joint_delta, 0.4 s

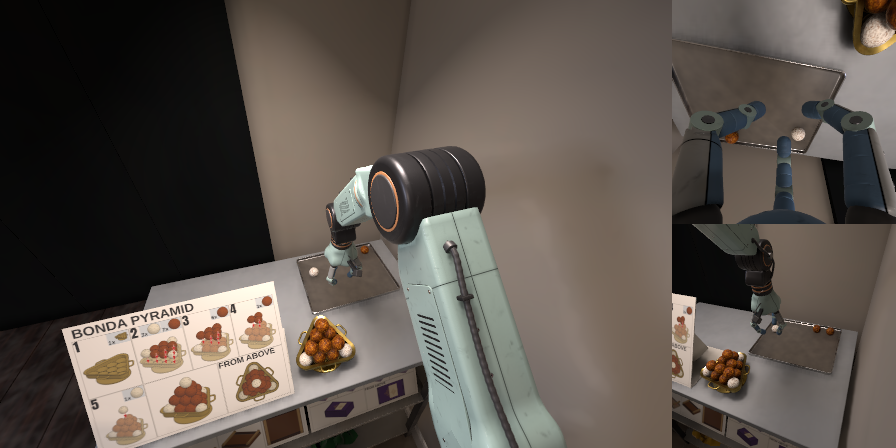R joints 9 31 95 0 39 -71, 545 -98 133, 14 -4 -99, 48 88 3, 46, tips 0 -31 146, 27 15 146, -27 16 146. Torso joints 291. Base. Camera 49 170 739, 72 -37 -59, -46 -89 0

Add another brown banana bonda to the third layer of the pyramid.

R547594375514459453501t500500500i500500500m500500500 B500500500
